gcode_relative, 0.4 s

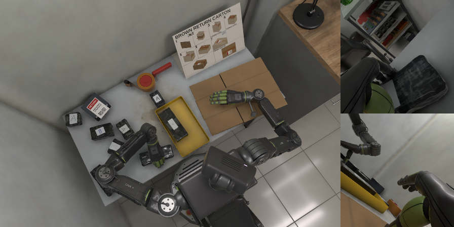R 372 -275 72, 45 70 -55, 13 56 82, 96, tips 16 -13 121, 21 106 124, 4 106 125, -13 107 122, -28 104 102. L 301 179 13, -1 1 -100, 96 -27 -2, 88, tips 15 4 124, 21 -96 127, 4 -101 125, -13 -95 122, -27 -88 110. Base. Camera 52 121 1482, 27 -9 -96, -51 -86 -6

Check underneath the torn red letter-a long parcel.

T2 G91 G1 X0.0 Y0.0 Z0.0 A0.0 B0.0 C0.0 S73.0
T2 M100 (thumb) 0.7 -13.8 0.6
T2 M100 (index) -0.1 3.5 2.1
T2 M100 (middle) 0.2 -0.1 -0.5
T2 M100 (ring) 0.0 -4.1 0.0
T2 M100 (little) -0.4 -10.7 -2.8
